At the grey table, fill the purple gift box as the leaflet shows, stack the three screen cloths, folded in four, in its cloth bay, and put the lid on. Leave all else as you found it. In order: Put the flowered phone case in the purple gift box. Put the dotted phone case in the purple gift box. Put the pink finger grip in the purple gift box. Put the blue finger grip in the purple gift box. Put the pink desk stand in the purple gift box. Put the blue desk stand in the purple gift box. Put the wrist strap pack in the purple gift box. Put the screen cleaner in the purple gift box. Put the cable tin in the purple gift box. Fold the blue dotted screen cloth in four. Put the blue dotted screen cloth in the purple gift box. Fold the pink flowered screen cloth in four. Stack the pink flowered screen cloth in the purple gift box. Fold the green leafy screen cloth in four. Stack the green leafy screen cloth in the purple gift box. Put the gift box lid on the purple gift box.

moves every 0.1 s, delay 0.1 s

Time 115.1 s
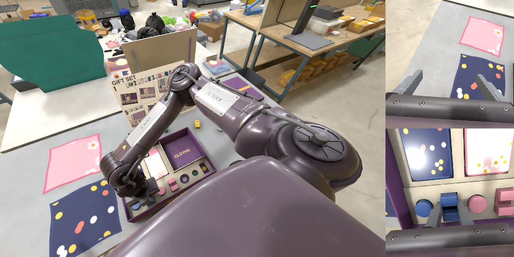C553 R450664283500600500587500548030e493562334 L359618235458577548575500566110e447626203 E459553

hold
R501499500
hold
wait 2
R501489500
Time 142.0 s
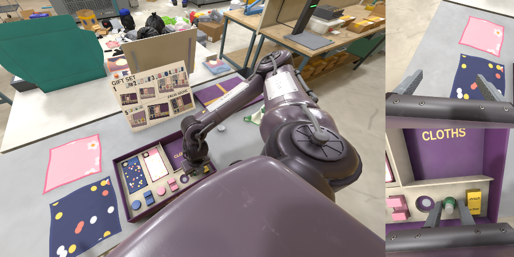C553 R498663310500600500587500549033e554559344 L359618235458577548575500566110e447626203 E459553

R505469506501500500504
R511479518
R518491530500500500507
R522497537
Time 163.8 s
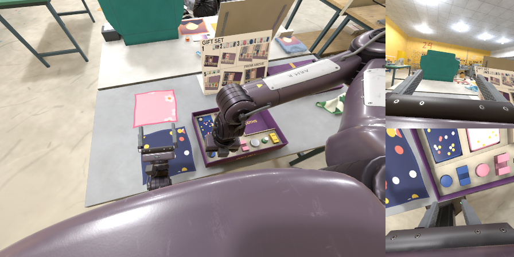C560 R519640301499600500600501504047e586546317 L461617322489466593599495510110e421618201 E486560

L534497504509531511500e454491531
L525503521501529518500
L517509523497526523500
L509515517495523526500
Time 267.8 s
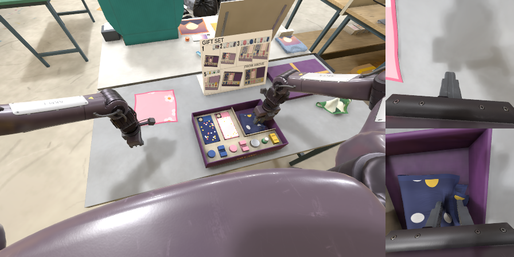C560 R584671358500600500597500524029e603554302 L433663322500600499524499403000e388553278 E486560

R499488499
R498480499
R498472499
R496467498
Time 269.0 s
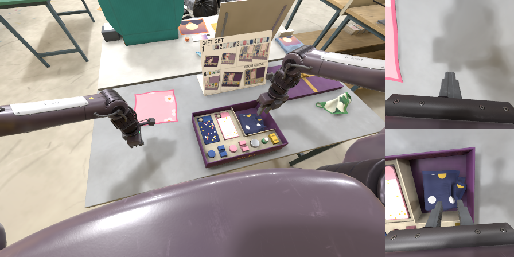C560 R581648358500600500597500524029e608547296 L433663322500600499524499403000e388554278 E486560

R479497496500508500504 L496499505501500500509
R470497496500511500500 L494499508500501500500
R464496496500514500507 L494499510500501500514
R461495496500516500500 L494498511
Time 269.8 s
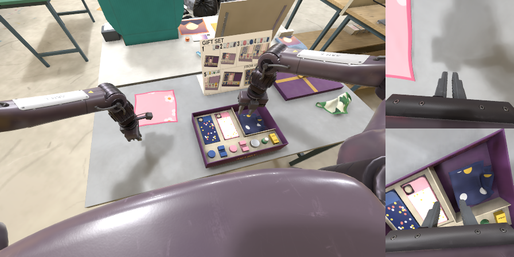C560 R558646355500600500600500492039e601547304 L429663329500600500522500403009e390554280 E486560

R460497500500516500504 L493499512500500500505e508499506
R461499502500516500500 L494498512
R461500504500517500500 L493499511500501500503
R462501504500517500500 L493500511
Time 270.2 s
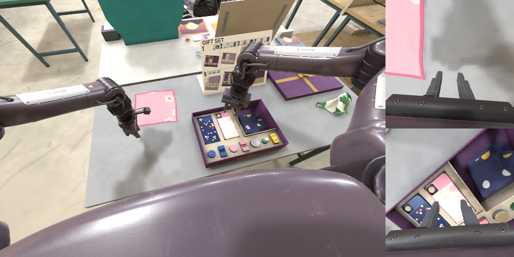C560 R538645356500600500593500464043e591547313 L426662336500600500522500402030e393553282 E486560

R462500504500517500503 L493500511501501500504
R462500505500517500500 L493500511
R462501505500516500500 L494499511500500500503
R462500505500516500500 L494499511
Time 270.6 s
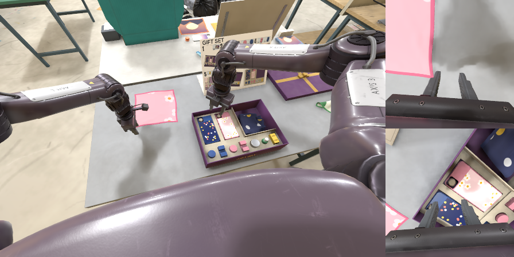C560 R524646358500600499583500444046e578549320 L423662341500600500520500402037e395554284 E486560

R462501504500516500503e461502513 L493500512500501501503
R462500504501517500500e461502511 L493500512
R462500505501517500500e460501508 L494500511500501500503
R463501504500516500500e459502505 L494500511
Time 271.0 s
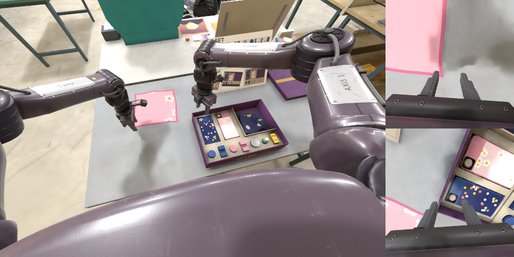C560 R507647360500600499566499425049e563551324 L421662347499600499520500402043e399555286 E486560

R463500505500516500503e457502503 L494499511501500500503
R463502505500516500500 L494500511
R464505505501516500500 L494500511500501500504
R467511505501514500500 L495501511
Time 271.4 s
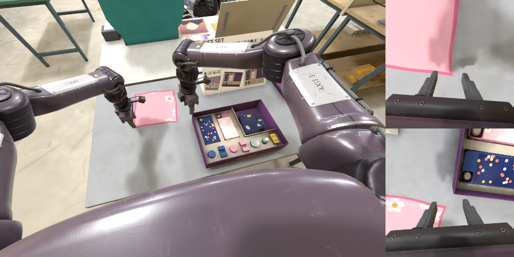C560 R488648364500600499542499409052e546552326 L417663353500600500519500402049e404556289 E486560

R471518506501512500500 L495502509
R474525506500510500500 L496506506
R477530505500509500500 L498508504
R485530503501506500500e452524476 L500509501
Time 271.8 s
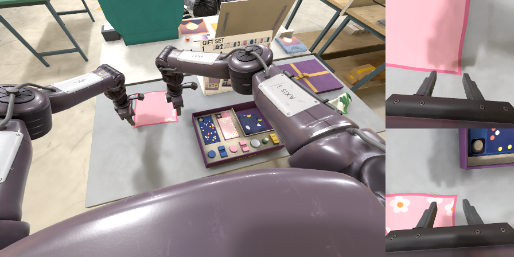C560 R474656366500600499524499403052e526560322 L415665358500600499518500402053e410559291 E486560

R494527501501503500500e463522476 L500509499
R499520500e473519480 L501507498
R501514498501500501500e484516485 L501504499
R504507497e494510492
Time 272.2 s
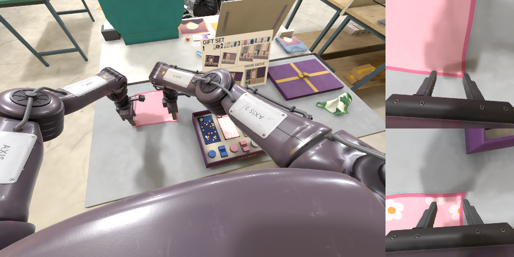C560 R469668368501600499518499402052e511568312 L415669359500600500518500402053e413562292 E486560

R504502497e498505497
hold
hold
hold
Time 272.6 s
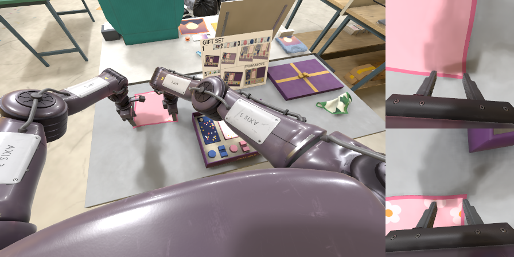C560 R468670368500600499518499402052e509571311 L415670359500600500518500402053e414563292 E486560

hold
L502499497
L502498496
hold
hold
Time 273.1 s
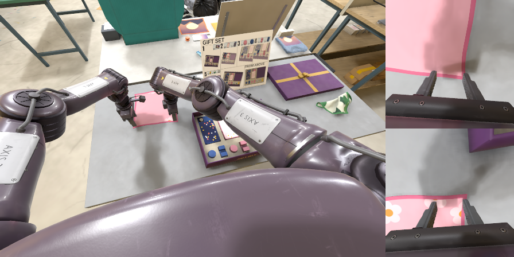C560 R469670368500600499518499402052e509571311 L415669359500600500518500402053e413563292 E486560

hold
R503500496 L501501497
R503503496 L501506497
R503503496 L501509497
R503502496 L501508498
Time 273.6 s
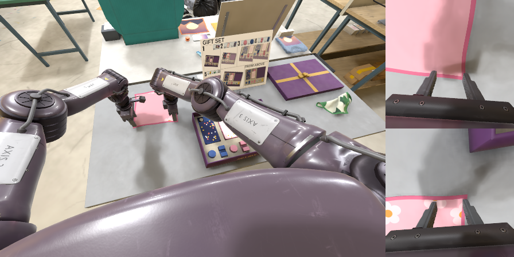C560 R469671369500600500518500402052e508572310 L415670359500600500518500402053e414564292 E486560

R503500496 L501506498
R503499496
R503500497 L501502496
hold
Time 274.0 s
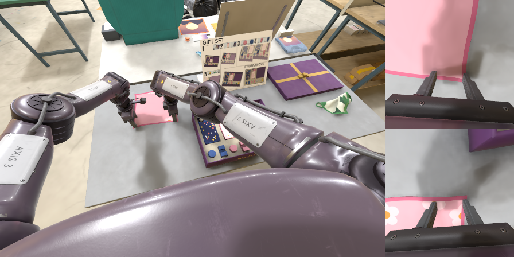C560 R468672369500600500518500402052e508573310 L415673359499600500518500402053e416566293 E486560

hold
R503500497
R503500497500500500495 L501502497500500500494
hold
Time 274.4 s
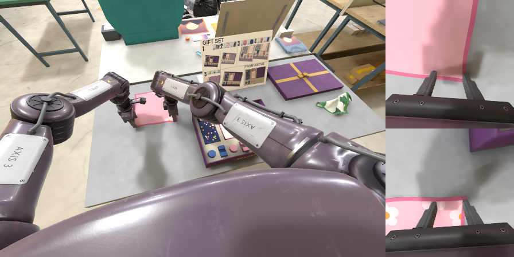C560 R468673369500600500518500402052e508573309 L415673359499600500518500402053e416566293 E486560

hold
R503501497
hold
hold
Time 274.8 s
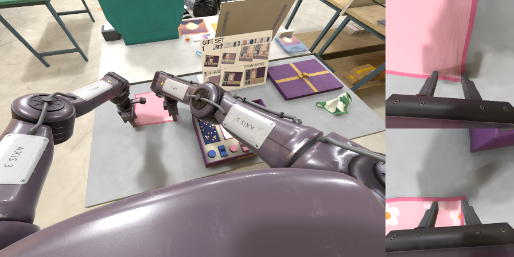C560 R469673369500600500518500402047e507573309 L415673359500600500518500402047e416566293 E486560

R502501496500500500494 L501502496500500500494
hold
L501502497
hold
R503501495499500500495 L501502497500500500495
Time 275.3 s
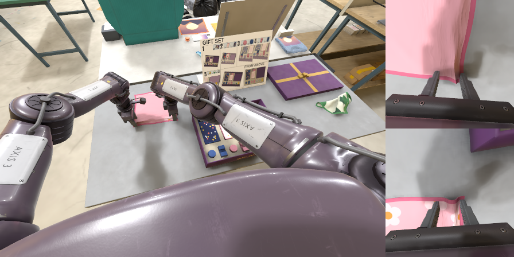C560 R468673369500600500518500402041e507573309 L415673359500600500518500402041e415566293 E486560

hold
R502502496
hold
R503502496500500501495 L501502497499500500494
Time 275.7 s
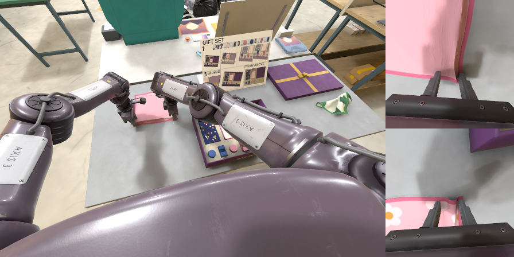C560 R468673369500600500518500402036e507573309 L415673359500600500518500402036e415566293 E486560

R503501496
L501503497500500500500
R503502495 L501502497
R503502495499500500494 L501502497500500500495
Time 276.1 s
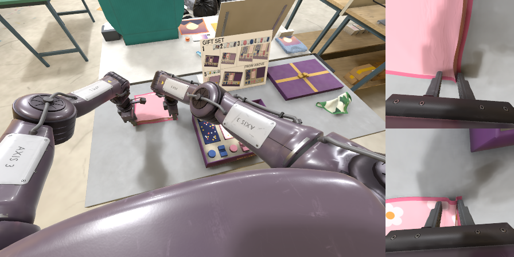C560 R468673369500600500518500402031e508573309 L415673359500600500518500402030e416566293 E486560

hold
hold
hold
R503502496500500500495 L501502497500500500495
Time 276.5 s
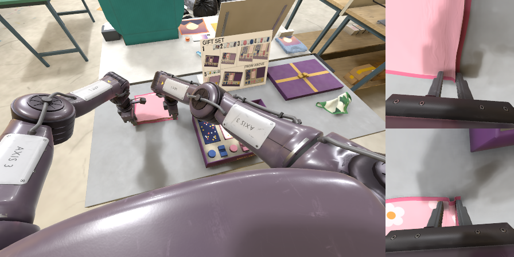C560 R468673369500600500518500402026e507573309 L415673359500600500518500402026e416566293 E486560

hold
hold
hold
R503503495500500500494 L501502497499500500494
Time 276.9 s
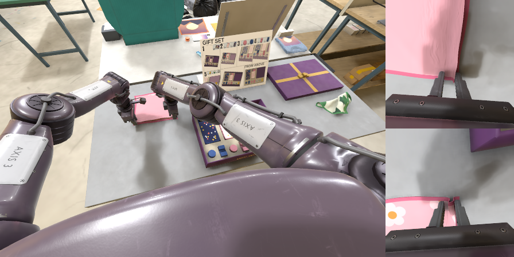C560 R468673369500600500518500402021e507573309 L415673359500600500518500402021e416566293 E486560

hold
R503502495499500500500
hold
R503502495499500500495 L501502497500500500494
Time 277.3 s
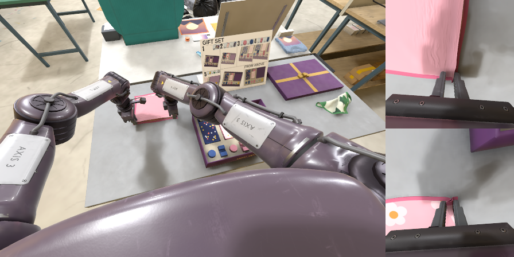C560 R468673369500600500518500402015e507573309 L415673359500600500518500402016e416567293 E486560

hold
hold
hold
R503503496500500500496 L501501496500500500496
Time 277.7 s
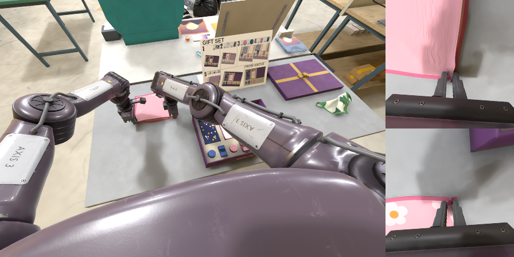C560 R468673369500600500518500402011e507573309 L415673359500600500518500402011e416566293 E486560

R503502496500500500504
R503502495500500500504 L500502497500500500503
hold
R503502495499500500490 L501502497500500501495
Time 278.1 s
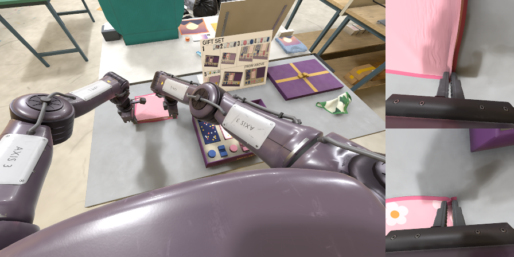C560 R468673369500600500518500402010e507573309 L415673359500600500518500402004e415566293 E486560

hold
hold
hold
hold
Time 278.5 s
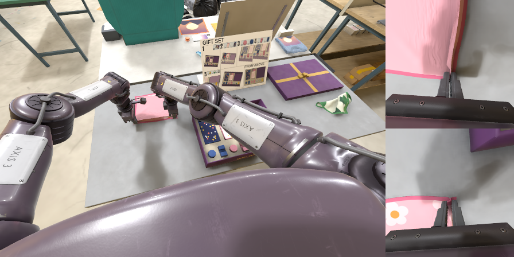C560 R468673369500600500518500402009e507573309 L415673359499600500518500402002e415566293 E486560

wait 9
R505501493e507496506 L501498494
R506495489 L502493491
R506487486500499500500 L502486490
R506480486 L503481487
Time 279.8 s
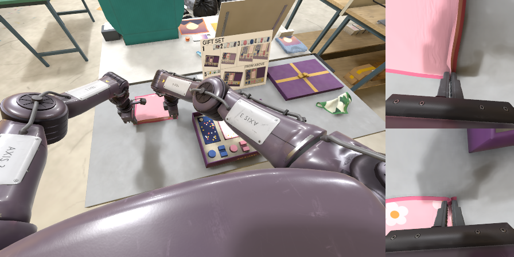C560 R469672367500600499518499402008e511570312 L416672357499600500518500402002e412564291 E486560

R506478485 L504478486499499499500
R505480485 L504479487
R504485488500499500500 L503485489
R503490492 L502491493
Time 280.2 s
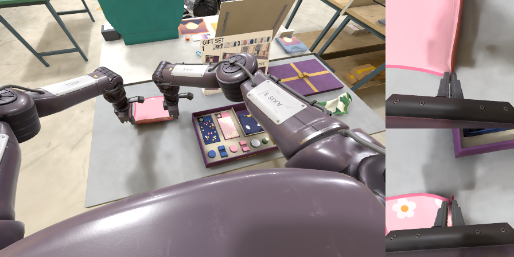C560 R471664362500600500519500402008e524562321 L416663352500600500519500402002e403557288 E486560

hold
hold
L501499498
hold
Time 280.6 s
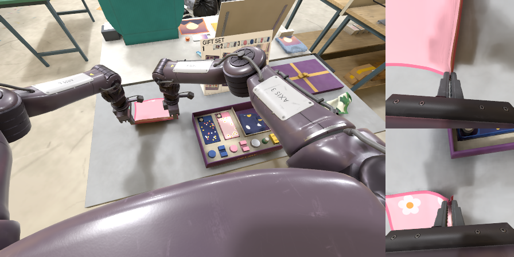C560 R471661361500600500519500402008e527560322 L417661351500600499519499402002e401556287 E486560

hold
hold
hold
L500500499
R504500498 L500501500
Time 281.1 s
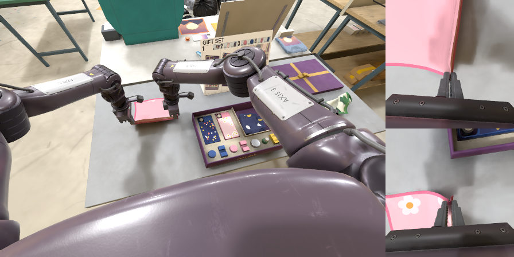C560 R471661360500600500519500402008e527560322 L417661351500600499519499402002e401555287 E486560

hold
hold
hold
hold
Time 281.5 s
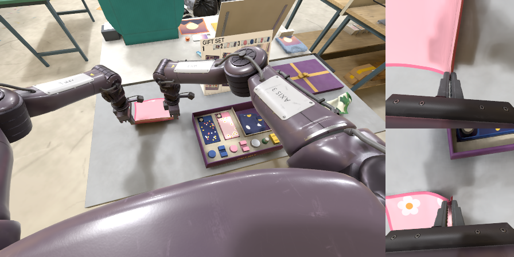C560 R472662360500600500519500402008e528560322 L417662351501600499519499402002e401556287 E486560

R503495495 L502494493
R504490490 L503489488
R505485485 L504485484
R505482483500499500500 L505483481500499500500
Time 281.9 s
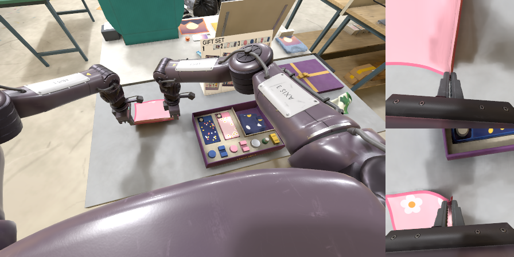C560 R472659357500600500519500402008e530558323 L418659348500600499519499402002e399554286 E486560

R505480481 L505481480
R506480481 L505481479500499500500
R505480481 L506481479
R505480481500499500500e509486502 L506481478
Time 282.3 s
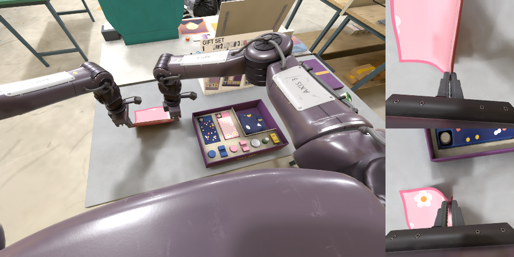C560 R474650350500600500520500402008e538554325 L420651340501600500520500402002e391549280 E486560

R506480480 L506480478500499501500
R506480480 L506480479
R505480480e503481500 L506481479499499500500e493489491
R505481481499499499500e502475499 L506481479
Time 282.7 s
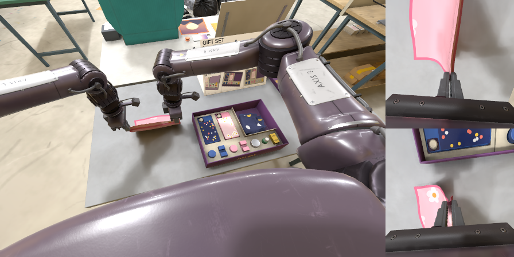C560 R476642342500600501521501402008e544548326 L422642331500600500521500402002e385545274 E486560

R505481480e502477498 L505481478
R506481479500499500500e504479498 L506482478500499500500e493488489
R506481479e506483498 L506482478e495485490
R506482479e506488498 L506482477e496485491
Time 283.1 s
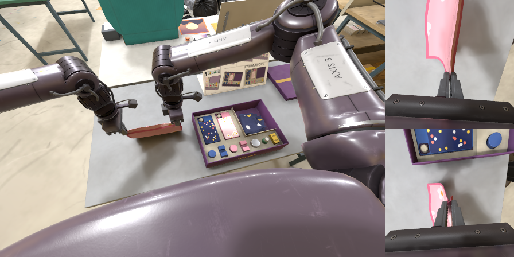C560 R478635334500600500522500403008e546537325 L424635323500600500523500403002e381540269 E486560

R506483479e505486497 L507482477e497483491
R506483479499499500500e503482496 L507483477e497484490
R506483479e504484496 L506483477500499500500e496491489
R506484478 L506484477e497492490
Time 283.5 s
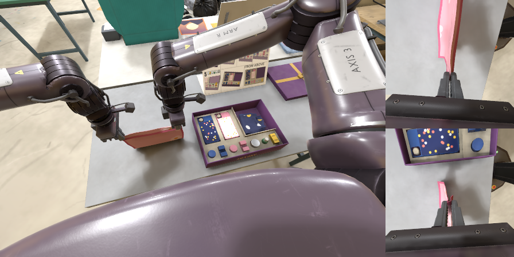C560 R480626324500600500523500403008e549530324 L427627312500600500523500403002e378532263 E486560

R506489479 L506489479e498491492
R506495481 L506494481e500490494
R505499485 L505498484e500494496
R504500489 L504500488
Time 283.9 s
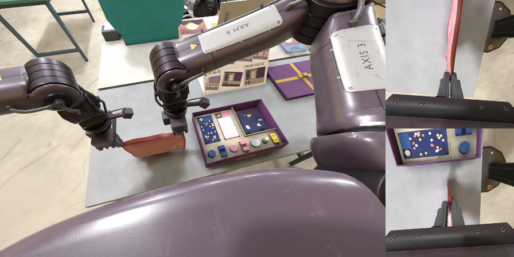C560 R482622317500600500523500403008e551527323 L429623304500600500524500403002e376528259 E486560

R502500494 L502500493
L501500497
hold
hold
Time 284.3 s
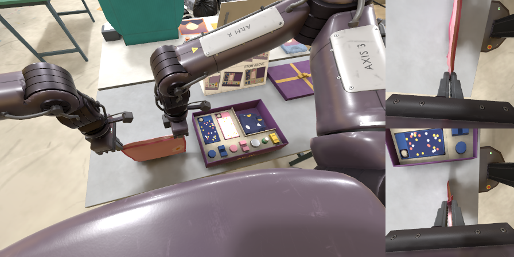C560 R483622314500600500523500403008e551527323 L429623301500600500524500403002e376528257 E486560

hold
hold
hold
hold
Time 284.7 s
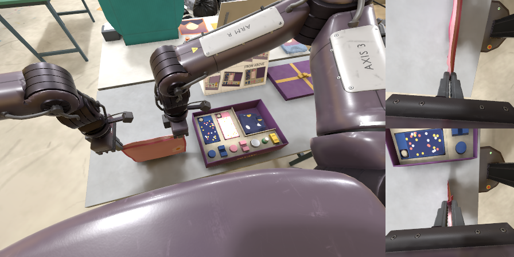C560 R483622314500600500523500403008e551527323 L429623301500600500524500403002e376528257 E486560

hold
hold
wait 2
R501495498 L501495498
R502491497e500489496 L501490498
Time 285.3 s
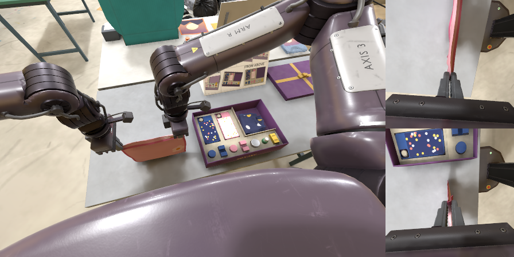C560 R483622314500600500523500403008e551527323 L429623301500600500524500403002e376528257 E486560

R502489498e500486495 L502487498
R501489499e500489496 L501488498
R500496503e498494498 L500495502
R499505508 L499503508
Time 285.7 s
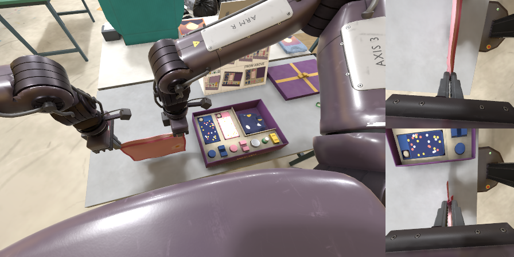C560 R483619313500600500523500403008e551522322 L429619300500600500524500403002e376526256 E486560

R498510512 L498509512
R498511513 L498511513
R498511513 L498511512
R498511512 L498511512500499500500
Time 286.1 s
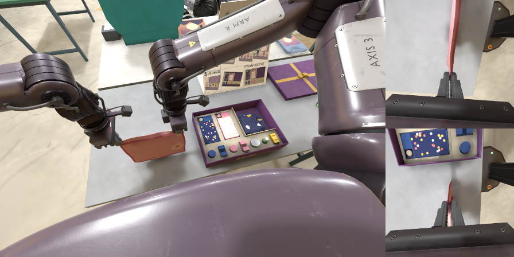C560 R482622318500600499523499403008e550523322 L428622305500600500524500403002e377528259 E486560

R498512511 L498511512
R498512511 L498512512
R498512512 L497512512
R498512512e495512503 L498512511
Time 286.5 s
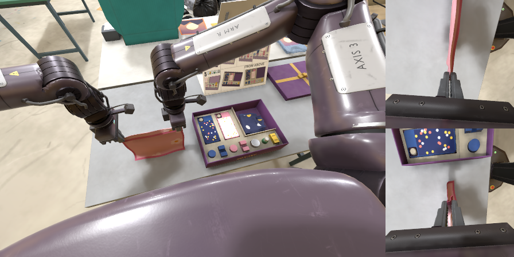C560 R480627324500600499523499403008e548527323 L427627311500600499524499403002e378530263 E486560

R498512512 L498512511e507503511
R499512511 L498512511
R499512511 L498512512
R498513511 L498513511
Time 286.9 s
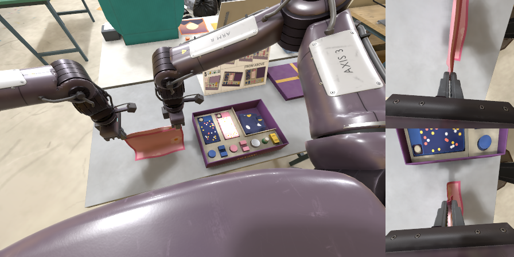C560 R479632329500600499523499403008e546531324 L426632316500600499524499403002e381532267 E486560

R498512512 L498512512
R498512512 L497512512
R498512512 L498512511
R498512511 L498512511
